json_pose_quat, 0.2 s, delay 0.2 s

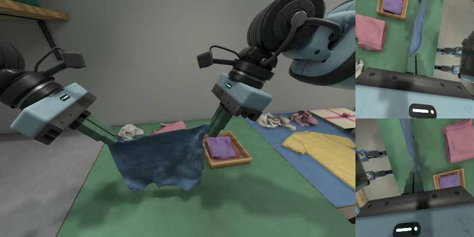R 432 -114 318, -1 33 -94, 100 1 -1, 2. L 427 118 318, 1 -60 -80, -100 -2 0, 2. Base. Head -6 34. Camera 223 -9 502, 82 -8 -56, -10 -100 0
{"right": {"position": [0.432, -0.114, 0.318], "rotation": [0.122, -0.696, -0.699, -0.114], "gripper": 0.002}, "left": {"position": [0.427, 0.118, 0.318], "rotation": [0.221, 0.676, -0.665, 0.226], "gripper": 0.002}, "base": [0.000, 0.000, 0.000], "head": [-0.098, 0.599]}

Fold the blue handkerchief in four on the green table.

{"right": {"position": [0.430, -0.115, 0.292], "rotation": [0.098, -0.700, -0.702, -0.092], "gripper": 0.000}, "left": {"position": [0.424, 0.121, 0.291], "rotation": [0.238, 0.670, -0.659, 0.244], "gripper": 0.000}}
